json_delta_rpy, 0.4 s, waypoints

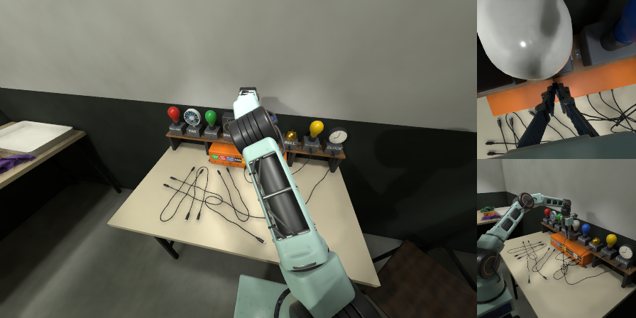R 691 235 981, 17 0 -99, 0 -100 0, 11. Base. Camera 1 151 1512, 72 14 -68, 19 -98 0

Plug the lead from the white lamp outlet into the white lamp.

{"arm": {"position": {"x": 13.7, "y": -3.7, "z": 1.6}, "rotation": {"roll": 0.2, "pitch": 0.0, "yaw": 0.9}, "grip": 0.00}, "base": {"forward": 0.5, "left": -0.1, "turn_left": 0.0}}
